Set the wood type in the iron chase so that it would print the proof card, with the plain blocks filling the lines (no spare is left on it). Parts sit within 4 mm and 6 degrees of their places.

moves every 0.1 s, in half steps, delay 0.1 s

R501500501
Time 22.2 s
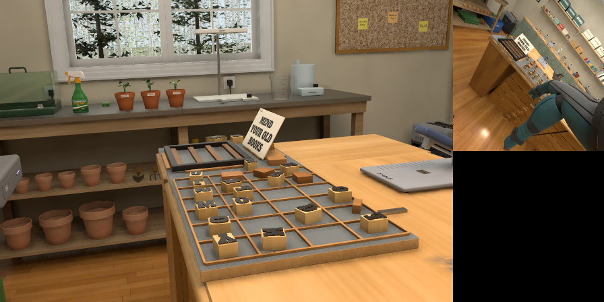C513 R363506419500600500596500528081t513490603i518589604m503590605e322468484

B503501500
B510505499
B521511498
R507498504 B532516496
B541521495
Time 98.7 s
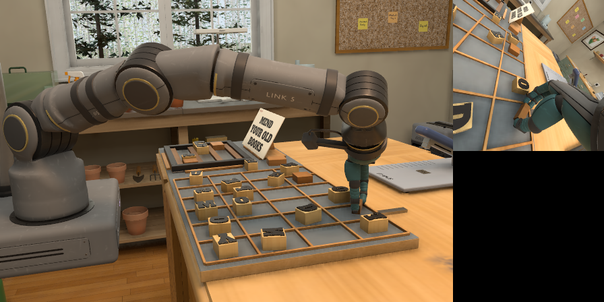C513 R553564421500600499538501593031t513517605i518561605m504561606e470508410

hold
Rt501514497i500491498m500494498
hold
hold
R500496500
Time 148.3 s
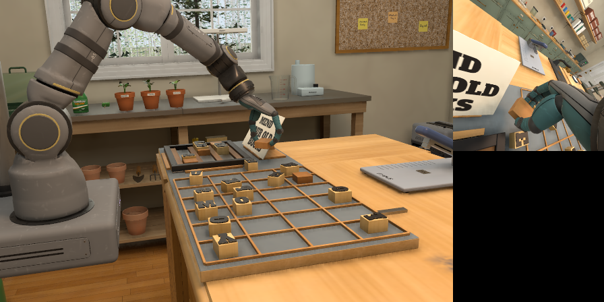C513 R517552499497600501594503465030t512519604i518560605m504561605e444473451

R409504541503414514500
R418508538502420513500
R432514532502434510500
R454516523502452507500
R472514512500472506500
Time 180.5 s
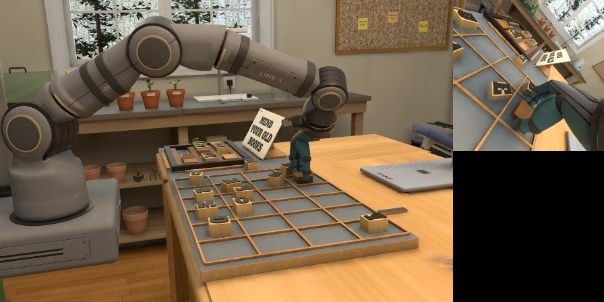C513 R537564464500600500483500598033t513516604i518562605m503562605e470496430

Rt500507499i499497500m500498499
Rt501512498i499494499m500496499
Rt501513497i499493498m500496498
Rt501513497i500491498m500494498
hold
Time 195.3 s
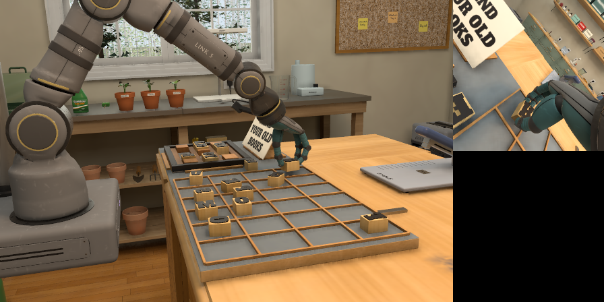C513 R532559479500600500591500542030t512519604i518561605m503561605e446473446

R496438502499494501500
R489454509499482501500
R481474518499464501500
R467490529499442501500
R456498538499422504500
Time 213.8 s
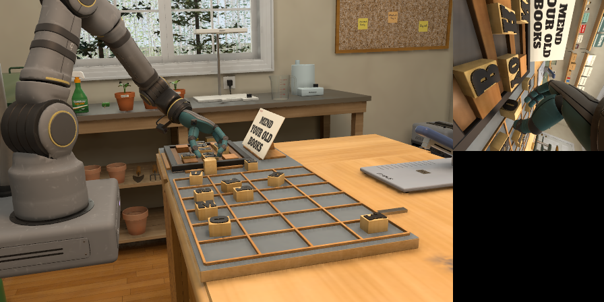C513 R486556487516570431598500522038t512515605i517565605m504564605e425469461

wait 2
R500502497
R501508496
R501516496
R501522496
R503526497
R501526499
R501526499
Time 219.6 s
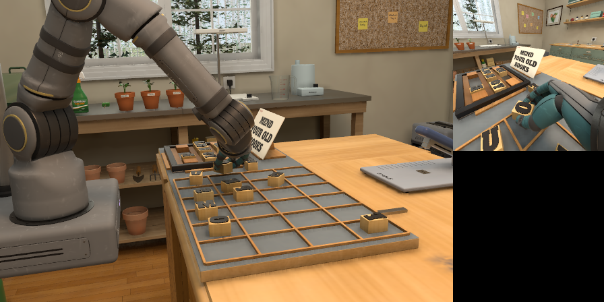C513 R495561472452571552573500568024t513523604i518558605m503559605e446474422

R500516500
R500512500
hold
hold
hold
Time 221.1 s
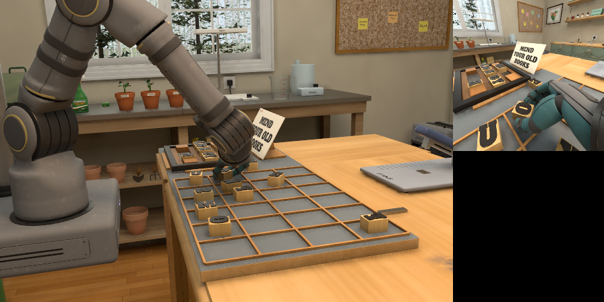C513 R495564472452571551573500568035t512516605i518564605m503564605e447475421

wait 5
R500494500
R500486500
R501474501
R501466501
R500464500
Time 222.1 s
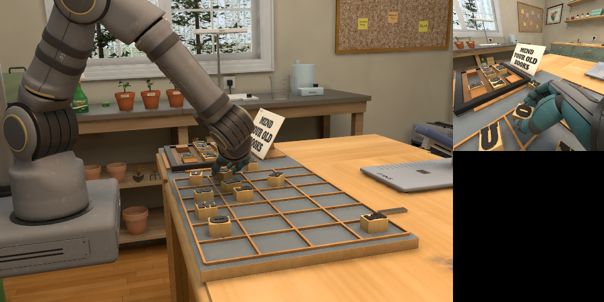C513 R495561472452571551573500568036t512515605i518563605m503564605e445474422

R500468500
R500478500
hold
hold
hold
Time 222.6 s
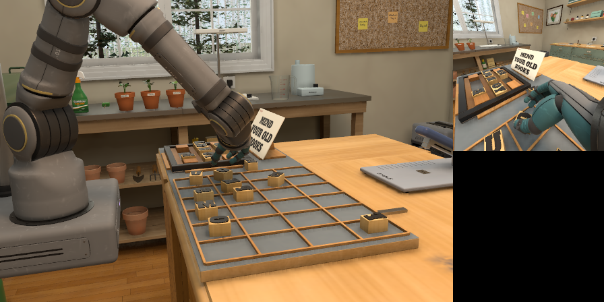C513 R495556472452571551573500568036t512515605i518563605m503564605e443472424

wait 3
R500498500499496499500t501497500i500503500m500503500
R500496500497490497500
R501494501493476490500
R502492504487458485500
R500492506482440475500t500499500
R500492508481426468500
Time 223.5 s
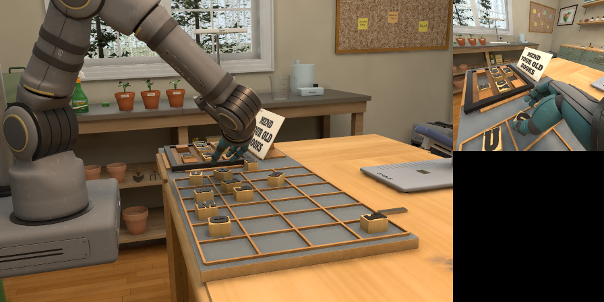C513 R495556472449576540562500579041t513513605i518566605m503567605e444472424

R499494507483418462500
R497494506486414459500
R496496504490412458500
R496496504496412458500
R493498504502412458500
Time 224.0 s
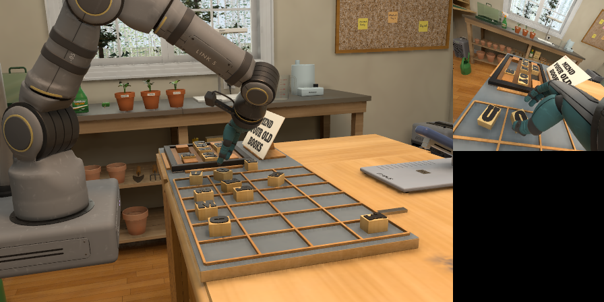C513 R494555472460592503507500600042t513512605i518566605m503567605e448474427

R493498502507414457500
R493500502513416460500
R493504499516418463500
R496508499518430470500
R497512497516444477500
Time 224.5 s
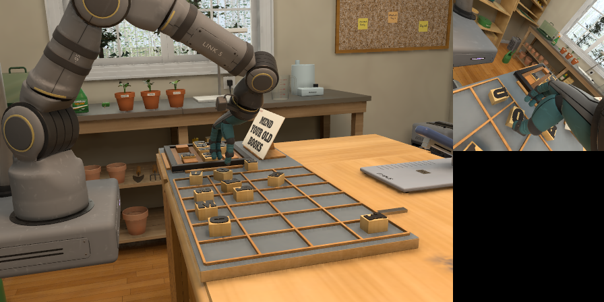C513 R494555472491599494448500585042t513512605i518566605m503567605e449475429

R499512499511464486500
R500512497507480493500
hold
hold
hold
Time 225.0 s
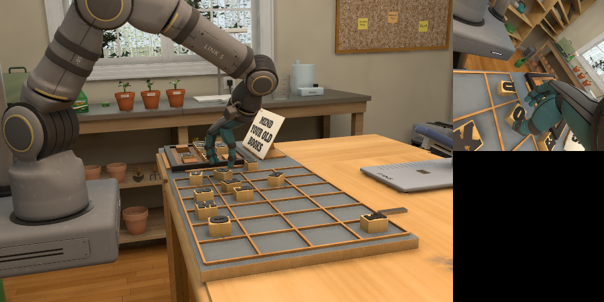C513 R494558472500600500431500572042t513512605i518566605m503567605e450476428

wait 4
R500510500500502500500
R500520500
R500528500
R500528500
R500520500
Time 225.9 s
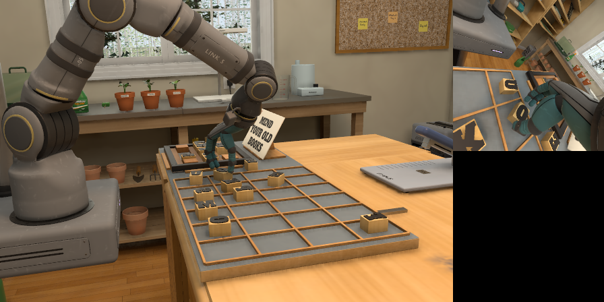C513 R494561472500600500431500573042t513512605i518566605m503567605e451476428

hold
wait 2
Rt500503500i500497500m500497500
Rt500505500i500495500m500495500
Rt500505500m500495500
Rt500505500i500495500m500495500
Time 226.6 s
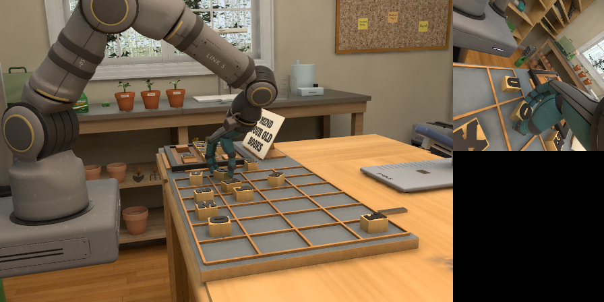C513 R494563472500600500431500573036t513515605i518563605m503563605e453477428

Rt500502500i500498500m500498500
Rt500505499i500497499
Rt500510498i500494499m500497499
Rt501514497i500492498m500496498
Rt501512497
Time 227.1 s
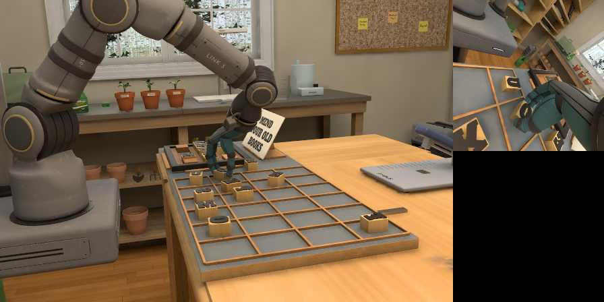C513 R494563472500600500431500573031t513518604i518561605m503561605e452477428

Rt501513497i499491498m500494498
hold
Rm500495499
R501498499
R501486499
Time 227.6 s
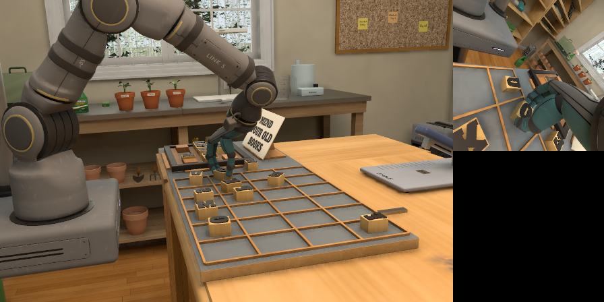C513 R494563472500600500431500573030t513518604i517560605m503560605e453477428

R501472499
R500450500
R500438500
R496438504500496500500
R493448513499492499500
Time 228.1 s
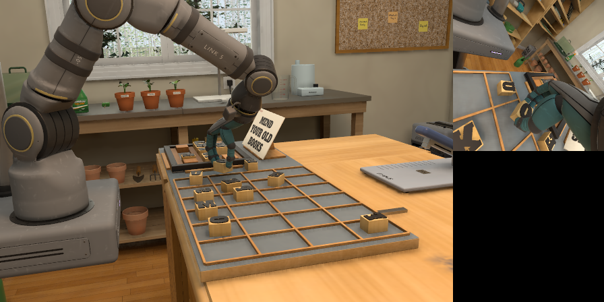C513 R494556472500600500431500573030t513518604i517560605m503560605e450475428

R483468533497476497500
R470484555497460497500
R454496581496442496500
R443498598496428493500
R435500609496420493500
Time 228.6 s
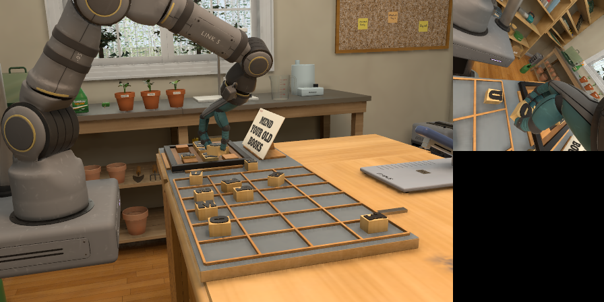C513 R490550480502600499419502558030t513518604i517560605m503560605e449474432

R434500614497416492500
R434504614498418490500
R438510607501420490500
R445516591501432493500
R458522571501446496500
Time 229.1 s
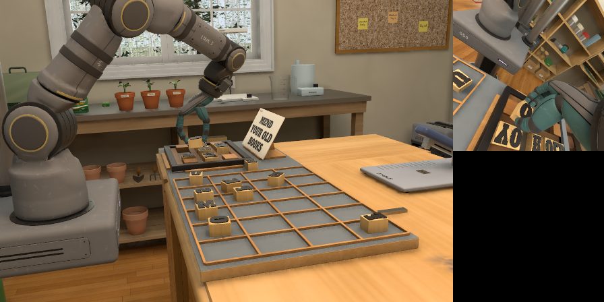C513 R476550503509600499400509504030t513518604i517560605m503560605e454478445

R474522545501466496500
R487518523
R495510509501494499500
hold
hold
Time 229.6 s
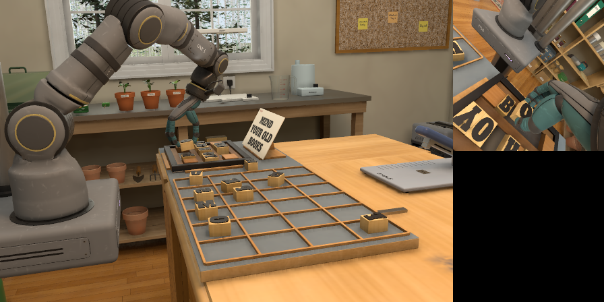C513 R470554513512599502403512478030t513518604i517560605m503560605e457483453

R501498499500500500500
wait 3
R501504496499500499500
R501510496
R501520496
R501526496
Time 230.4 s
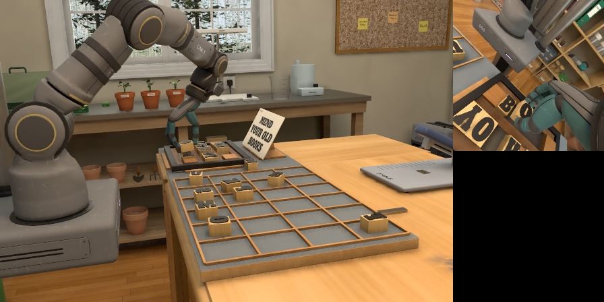C513 R471555513512599502403512478030t513518604i517560605m503560605e457483454

R500526497
R500522497t500513497
R499512499
R497508497
R498504496497500506500
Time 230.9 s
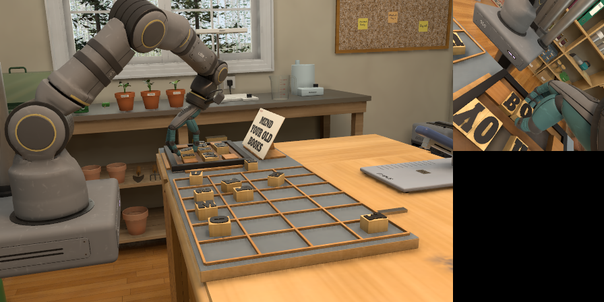C513 R470560513512599502403512478030t513518604i517560605m503561605e458484454

R504506496496500513500
R508508494496500519500
R510508495495500520500
R507506496498500514500
hold
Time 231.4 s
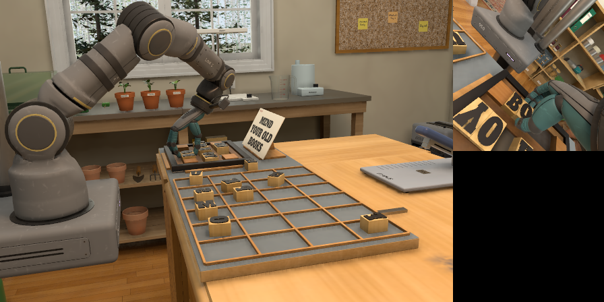C513 R471562512502600499403501478030t512518604i517560605m503560605e462489456

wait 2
Rt501510498i500494499m500496499
Rt500503500i500498500m500499500
Rt500499500i500501500m500501500
Rt500499500i500501500m500501500
Rt500498500i500502500m500502500
Ri500502500m500502500
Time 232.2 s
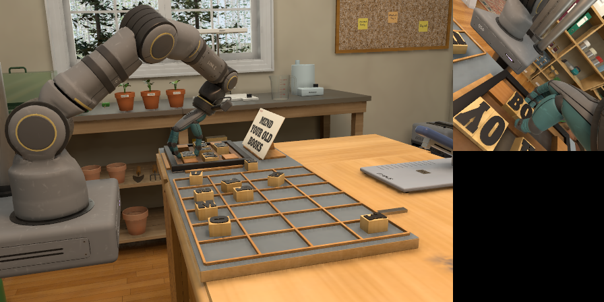C513 R471562512501600499402500478033t511516604i517562605m503562605e462490456

Rm500502500
Rt501499500
Rt501499500i500501500
Rm501501500
R500496500
R500488500
R500476500i501501500
R501462496
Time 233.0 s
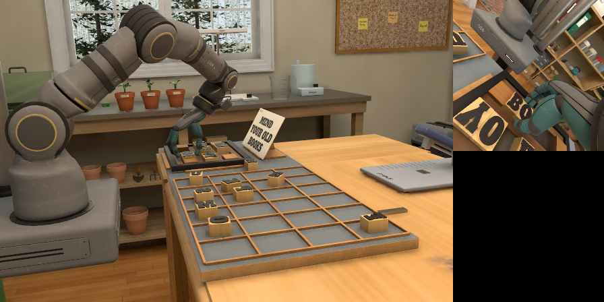C513 R471561512501600499403500478037t512515604i517564605m504565605e462489456

R502452489
R506452467
R511460444500498500500
R517474409
R522486383500496500500
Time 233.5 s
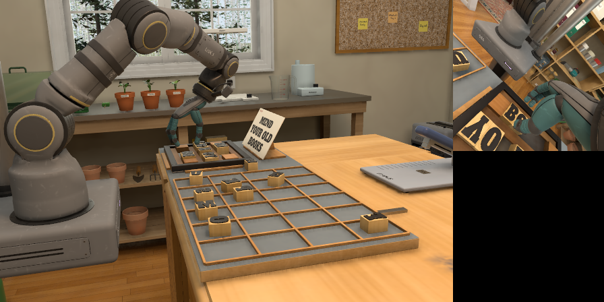C513 R473552504501600499403501477038t512515604i518565605m504565605e459483450

R526496362501496501500
R527498355501494501500
R528500351499494501500
R528498351499494501500
R528500351499494501500
